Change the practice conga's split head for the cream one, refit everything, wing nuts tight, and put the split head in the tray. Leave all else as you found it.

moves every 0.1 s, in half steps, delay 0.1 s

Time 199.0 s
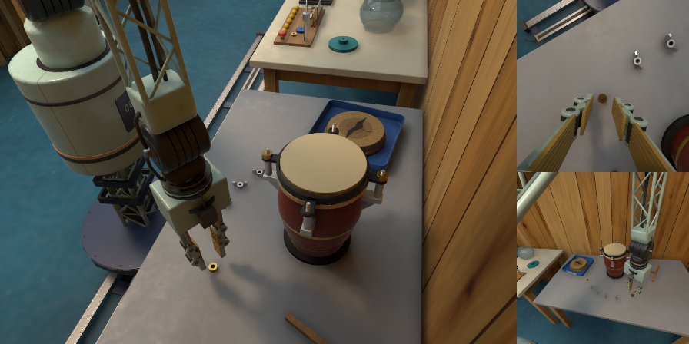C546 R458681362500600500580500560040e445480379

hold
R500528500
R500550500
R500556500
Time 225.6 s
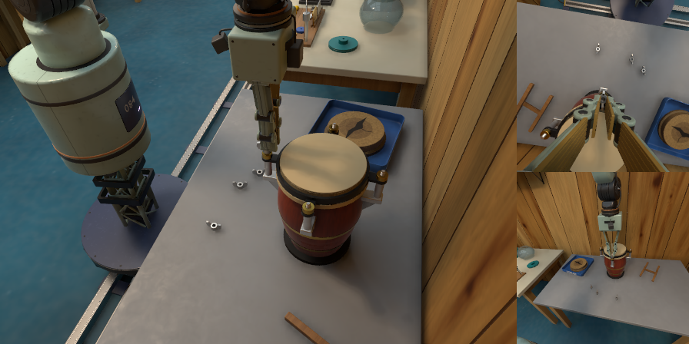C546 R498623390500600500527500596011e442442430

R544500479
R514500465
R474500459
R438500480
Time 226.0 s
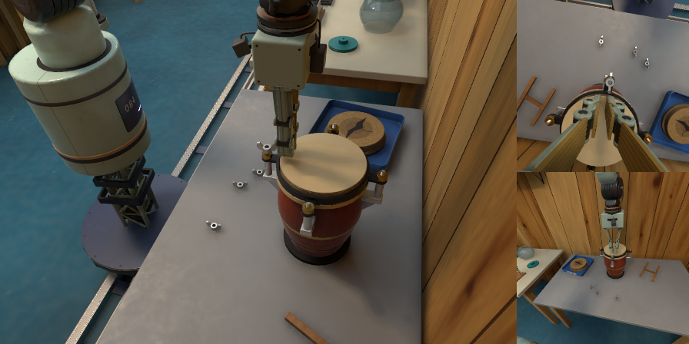C546 R500623383499600500527500596011e444445426

R423498506499500498489
R433498521
R453500523
R470502528
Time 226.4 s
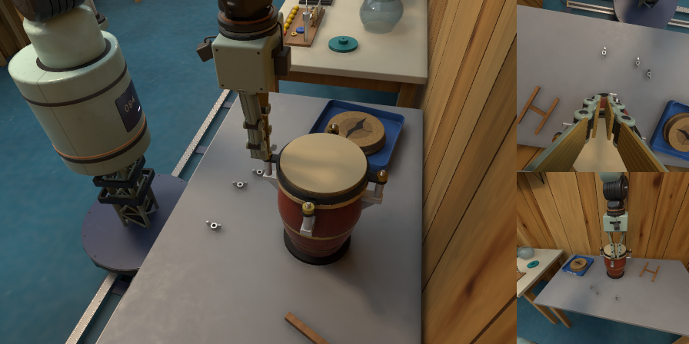C546 R488623386501600500527500596000e436440427

R478500533
R489498535
R498500534
R510500534
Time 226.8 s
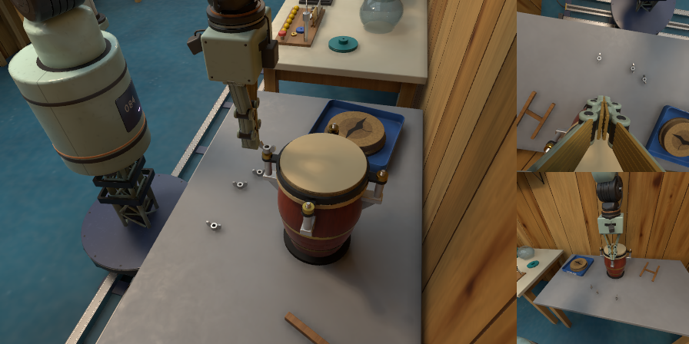C546 R485623393500600499527501596000e435438431

R519502530
R528500525
R534500516
R539500506
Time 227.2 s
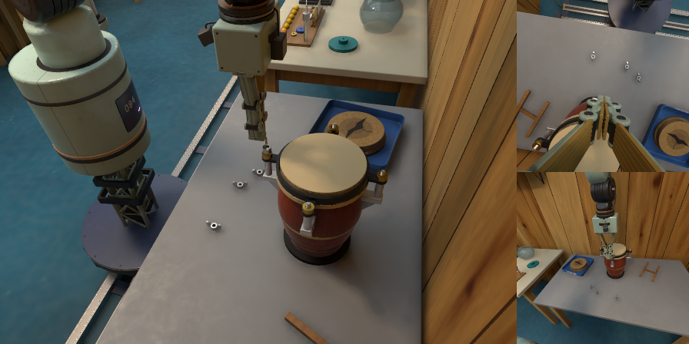C546 R490623398499600499527501596000e438438434

R541502498
R540502489
R538504481
R529500475
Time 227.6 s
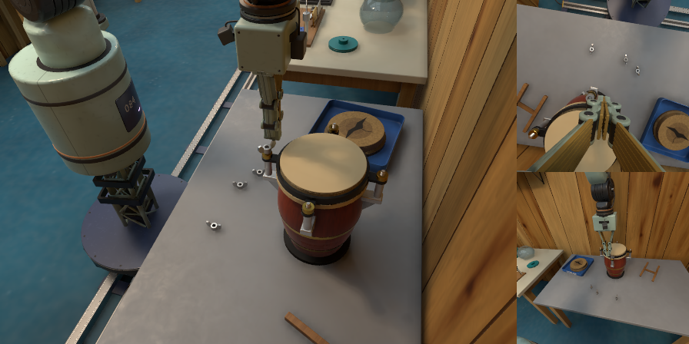C546 R498623397499600500527501596000e443441433

R522500467
R511502465
R503500463
R492500465
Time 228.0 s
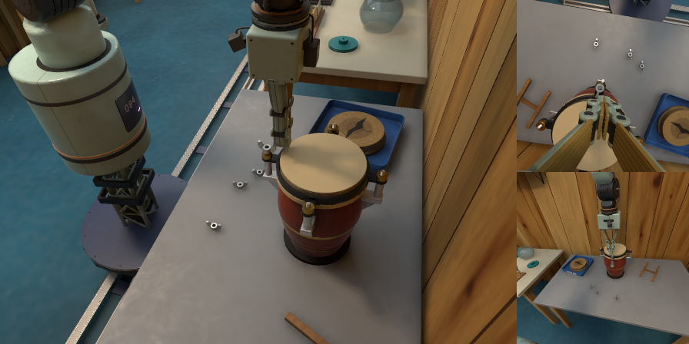C546 R501623389499600500527500596000e444444429

R481500470
R472500478
R466500484
R461500494
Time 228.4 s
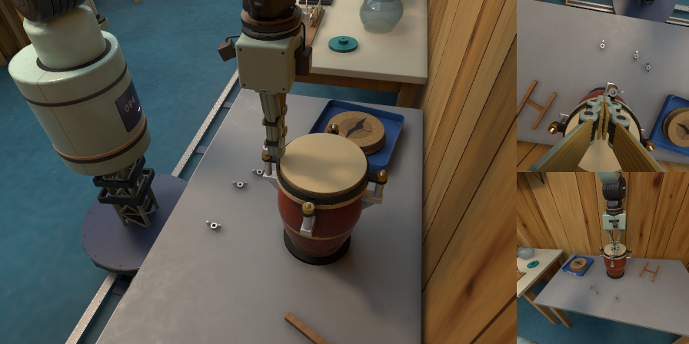C546 R496623384500600500527500596000e441443426

R463500502
R477500505
R494500502
R500500500
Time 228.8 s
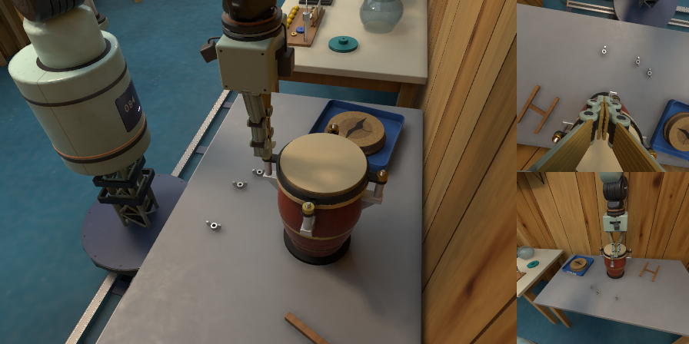C546 R491623385500600500527500596000e438441427

hold
R495500503
R482502509
R472500515
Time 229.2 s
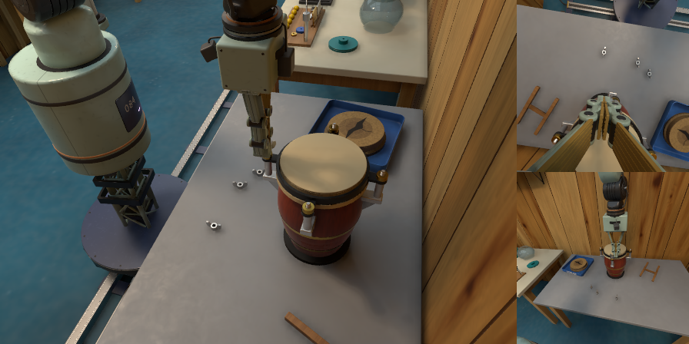C546 R490623386500600500527500596000e438441427

R470498524
R477500531
R489500535
R499500536
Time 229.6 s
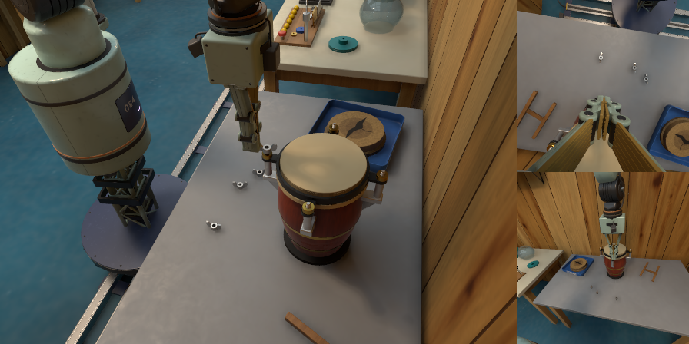C546 R485623391500600499527501596000e435438430

R508500535
R517500530
R528502522
R536500515
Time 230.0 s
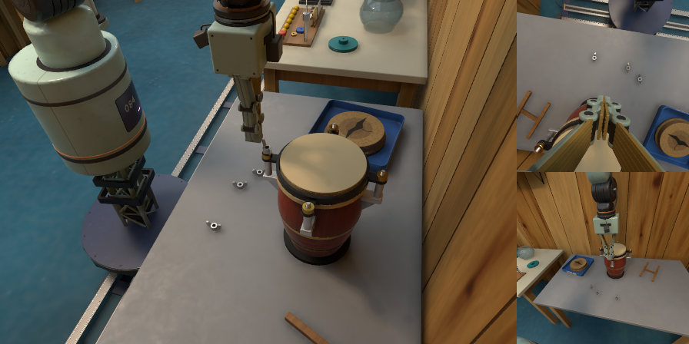C546 R489623398499600499527501596000e438438434

R540500508
R540500500
R540502489
R538504481
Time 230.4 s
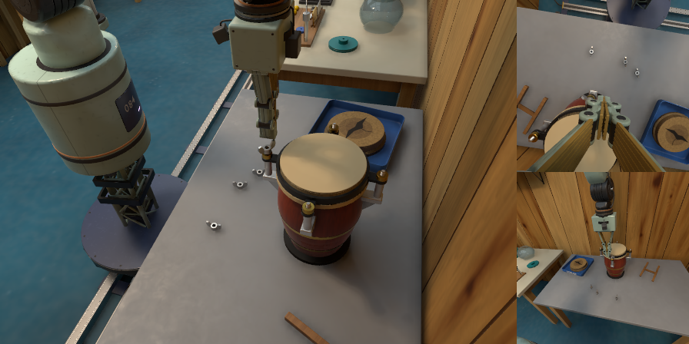C546 R497623398499600500527501596000e442441434

R528500473
R522500467
R511502465
R503500463
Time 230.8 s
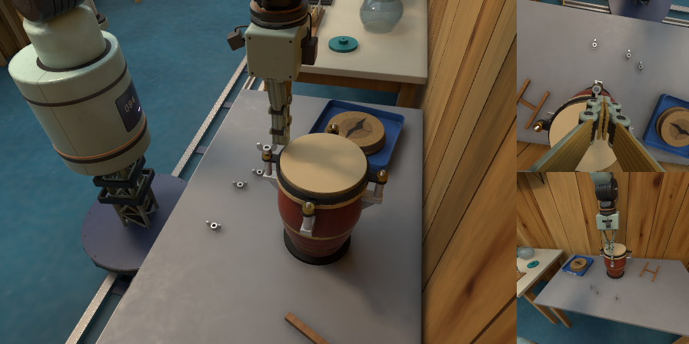C546 R501623392499600500527500596000e444443430

R492500465
R482500469
R472500478
R464500485
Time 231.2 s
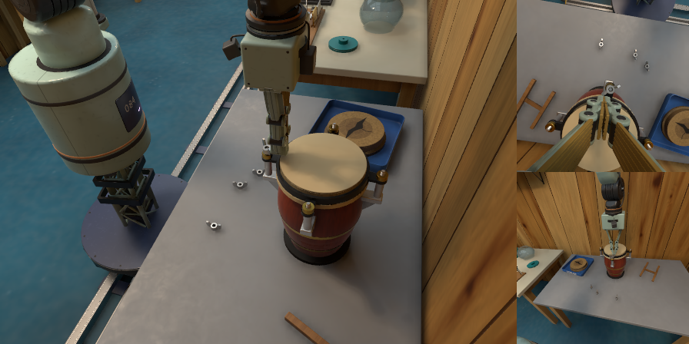C546 R497623385500600500527500596000e442444427

R461500494
R458500501
R459498510
R463500521
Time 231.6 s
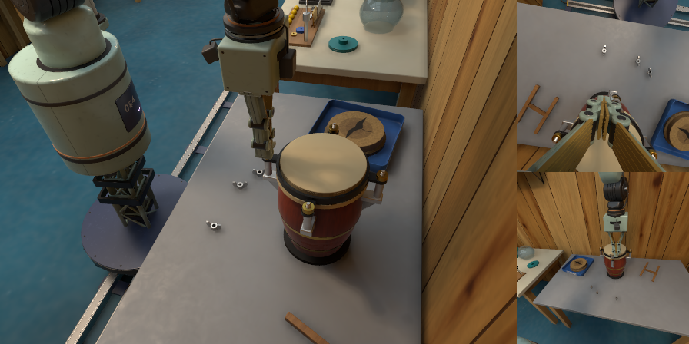C546 R489623386501600500527500596000e437441426

R472500527
R480500532
R489500535
R497502537
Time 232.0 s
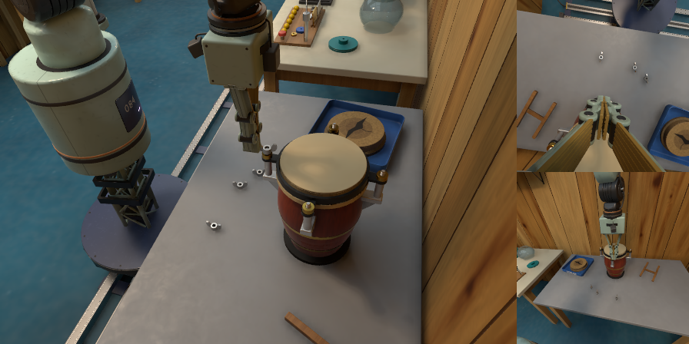C546 R485623392500600499527501596000e435438430

R508502535
R518500529
R528500522
R536500515
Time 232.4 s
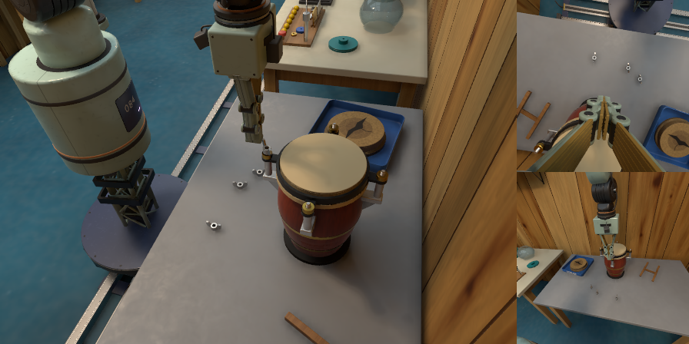C546 R488623397500600499527501596000e438438434

R539500509
R540500500
R540500489
R537504479
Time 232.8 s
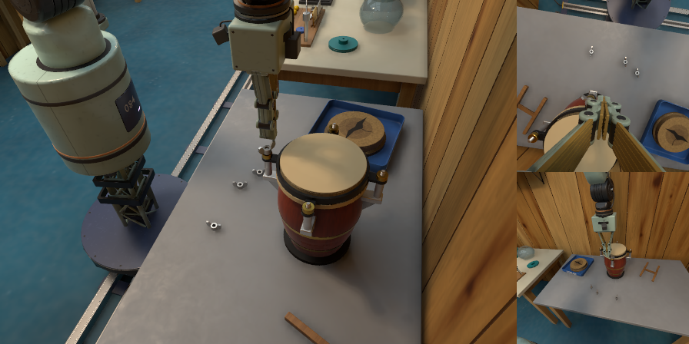C546 R497623398499600499527501596000e442441434

R528500473
R522500467
R513500464
R503500463
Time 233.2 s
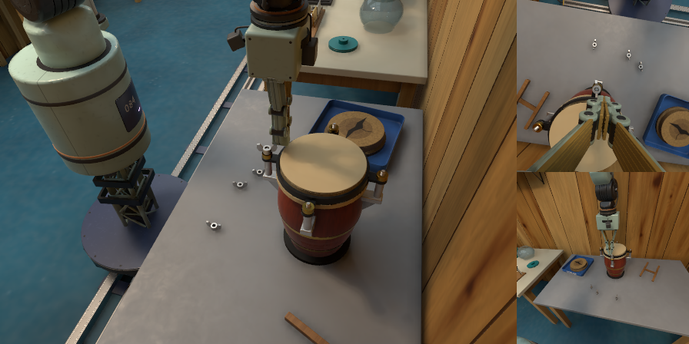C546 R501623392499600500527500596000e444443430

R492500465
R482500471
R472500478
R464500485
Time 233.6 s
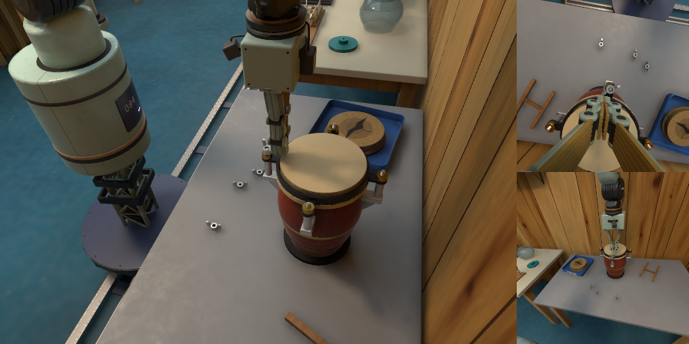C546 R498623386500600500527500596000e442444427

R461500494
R463500502
R476500503
hold
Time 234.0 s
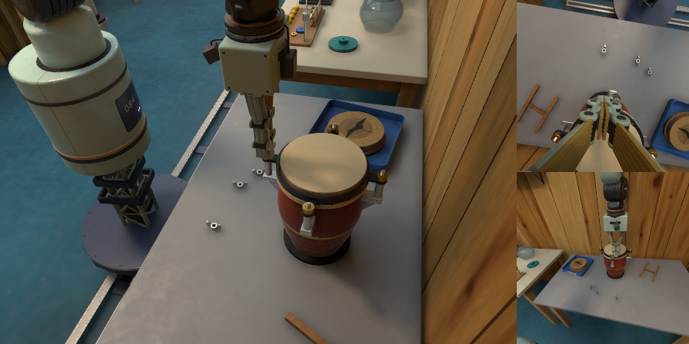C546 R491623385501600500527500596000e438442426

hold
hold
R485500507
R472500515
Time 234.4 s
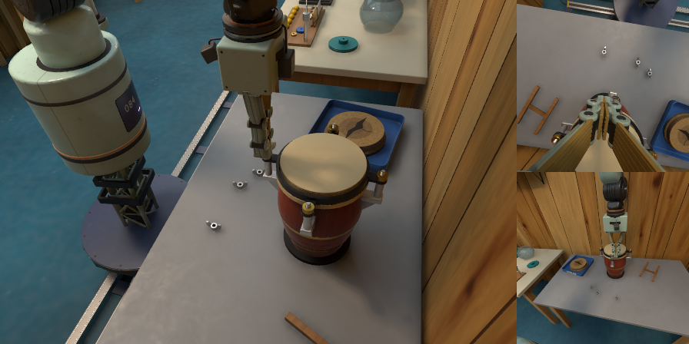C546 R490624385500600500527500596000e438441427

R468500525
R476500529
R488500534
R495500536
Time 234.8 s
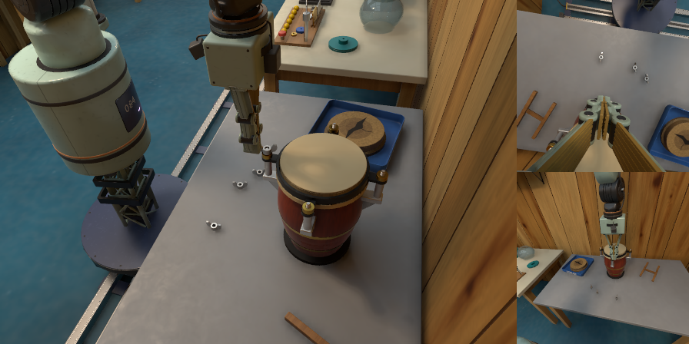C546 R485624392500600499527501596000e436439430

R508500535
R515500531
R527500523
R534502516
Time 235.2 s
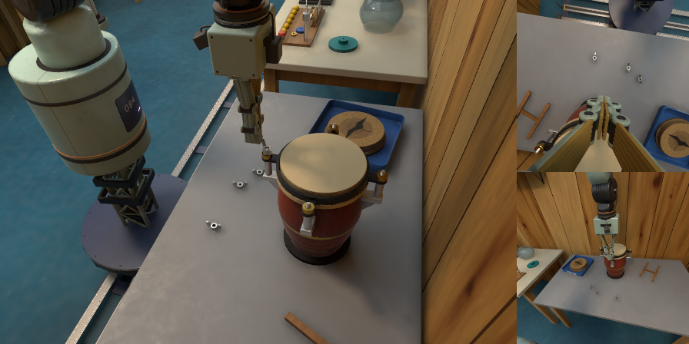C546 R489624398499600499527501596000e438438433

R540502508
R538498500
R526486496
R510474496501494497500
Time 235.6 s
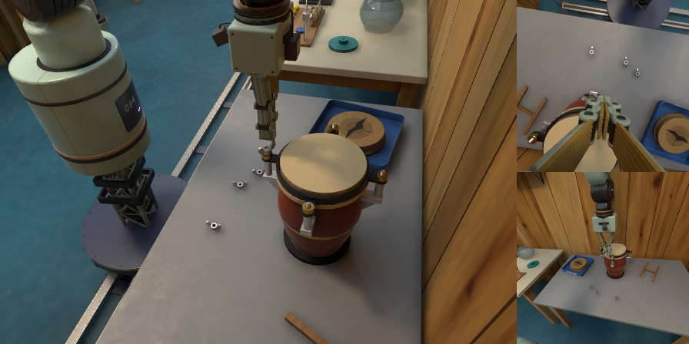C546 R495623398499600500527501596000e441440434

R497474492501470497500
R495486484502444499540
R493496478500432500500
R492496479500428500500
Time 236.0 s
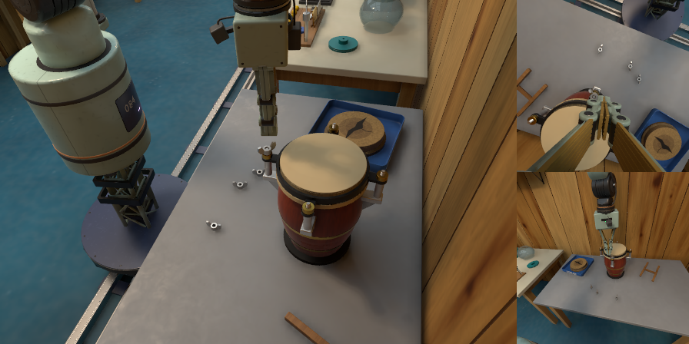C546 R494619395500600500495500600000e438438434

R493494481500428500500
R495496482500432500500
R497498488500456500500
hold
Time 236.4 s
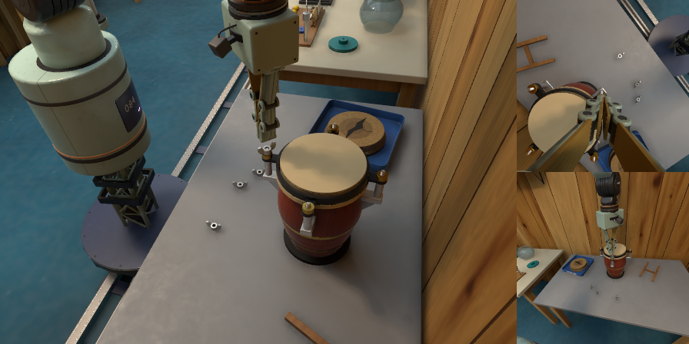C546 R493618392500600500452500587013e437438432

hold
hold
hold
hold
R500514500500496500500
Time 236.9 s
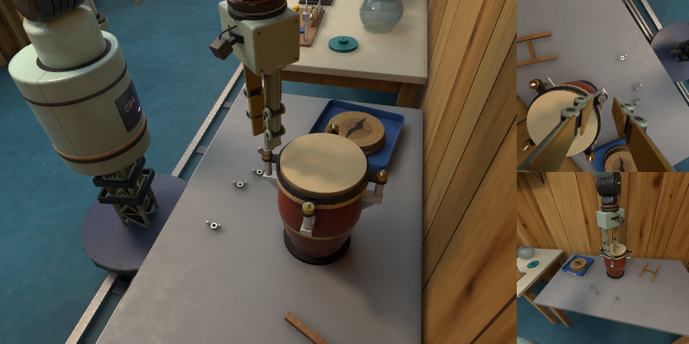C546 R493618392500600500451500587040e437438432

R499526498500492500500
R501530497
R500520500
R500510500
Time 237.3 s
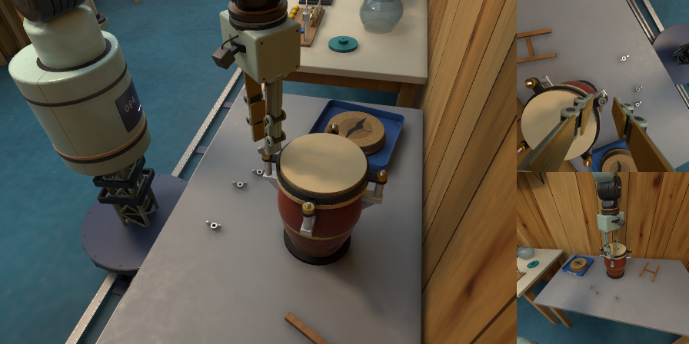C546 R493623391500600500448500585040e440441430

hold
hold
R500500500500500500460
hold
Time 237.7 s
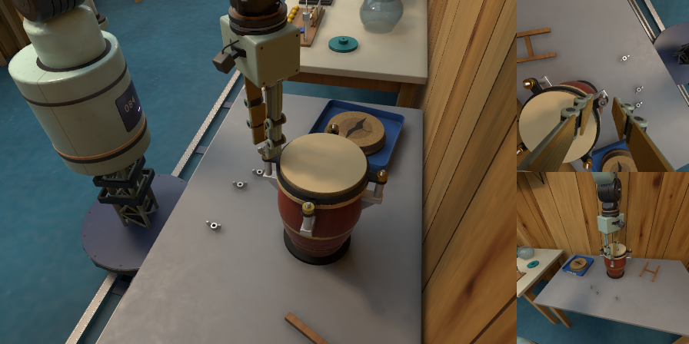C546 R493624391500600500448500585040e440441430

hold
hold
hold
hold
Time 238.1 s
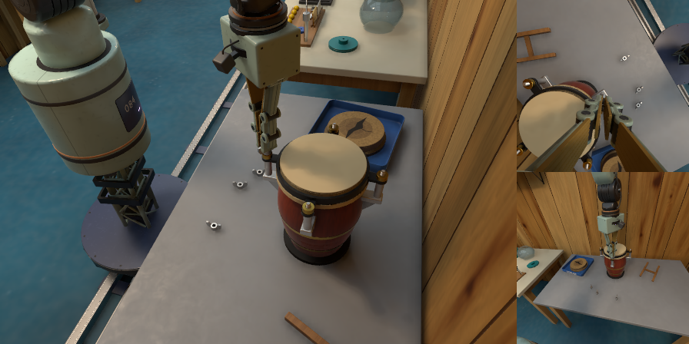C546 R493624391500600500448500585003e440441430

hold
hold
R500500500500534500500
R500500500500568500500
R500500500500584500500
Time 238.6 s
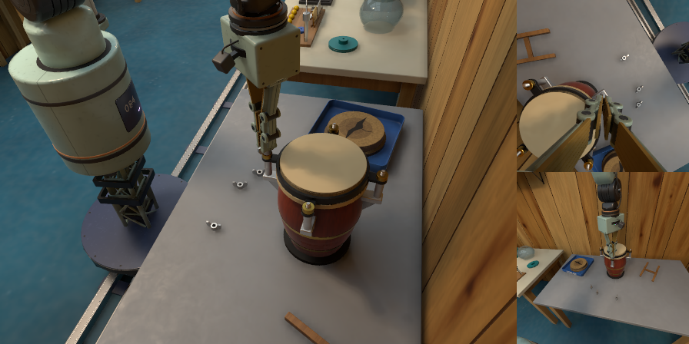C546 R493624391500600500462500592003e440441430

R500500500500584500500
R500500500500584500500
R500500500500584500500
R500500500500586500500
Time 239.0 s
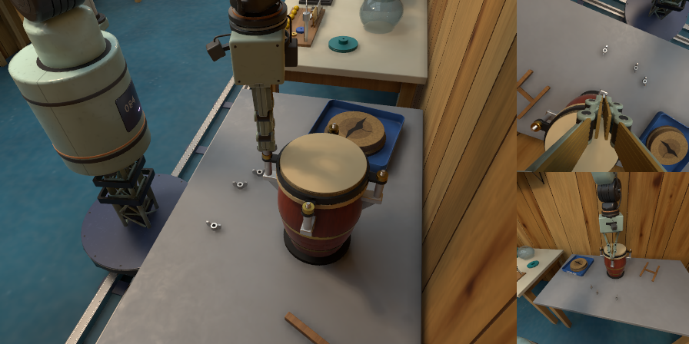C546 R493624391500600500529500596003e440441430

R500500500500586500500
R500500500500584500500
R500500500500584500500
R500500500500584500500
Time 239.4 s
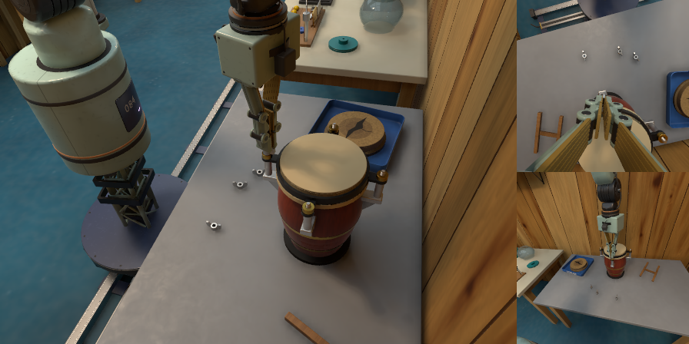C546 R493624391500600500574500567003e440441430

R500500500500584500500
R500500500500584500500
R500500500500586500500
R500500500500584500500
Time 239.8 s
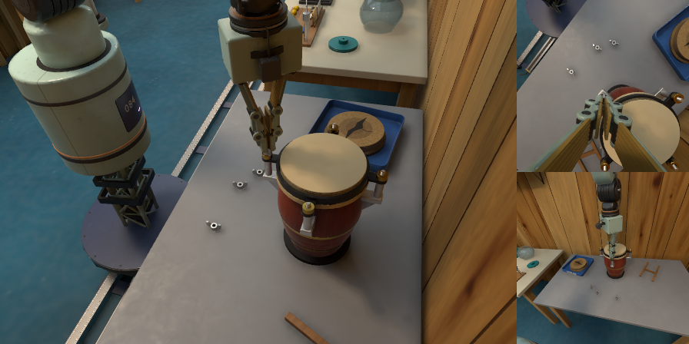C546 R493624392500600500599500513003e440441430

R500500500500580500500
R500500500500554500500
R500500500500526500500
hold
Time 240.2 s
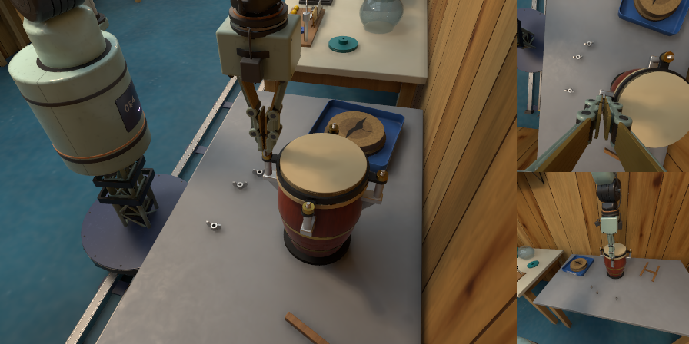C546 R493624391500600500595500468003e440441430

hold
R500500500500538500500
R500500500500570500500
R500500500500566500500
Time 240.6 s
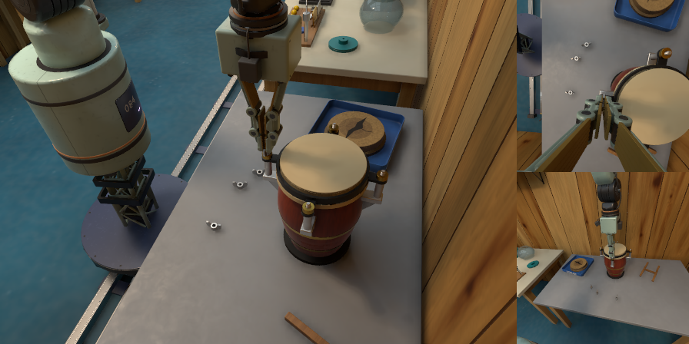C546 R493624391500600500588500453003e440441430

R500500500500536500500
hold
hold
R500500500500506500518
